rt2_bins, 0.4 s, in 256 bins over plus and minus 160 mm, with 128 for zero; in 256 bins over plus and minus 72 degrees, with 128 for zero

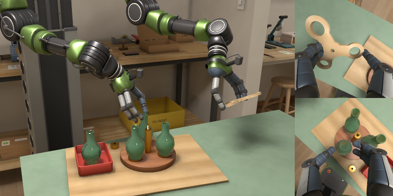R 563 90 133, 47 30 -83, 58 -81 4, 43, tips 0 -31 145, 12 30 146, -12 30 146. L 707 340 173, 49 11 -87, 21 -98 0, 94, tips 0 54 145, 12 -57 147, -12 -57 146. Base. Camera 1417 -418 561, -79 49 -35, 53 85 1

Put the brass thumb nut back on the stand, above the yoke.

0 117 121 148 128 128 128 168 128 128 128 128 128 128 128 128 128 128 128 128 128 128 128 95 128 128 128 128 128 128 128 128 128 128 128 128
